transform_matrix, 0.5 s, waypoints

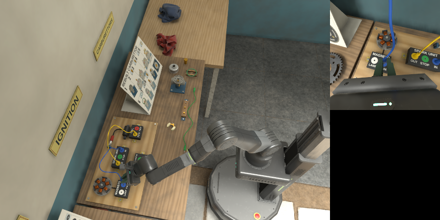R 773 299 105, 59 19 -78, 34 -94 3, 10. Base. Camera 454 674 1420, 12 -53 -84, -98 -18 -3
matrix: 0.728 0.342 0.594 0.773 0.288 -0.939 0.187 0.299 0.622 0.035 -0.782 0.105; gripper: 0.010
base: 0.000 0.000 0.000

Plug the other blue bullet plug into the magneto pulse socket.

matrix: 0.739 0.343 0.580 0.774 0.273 -0.939 0.207 0.302 0.616 0.005 -0.788 0.099; gripper: 0.000
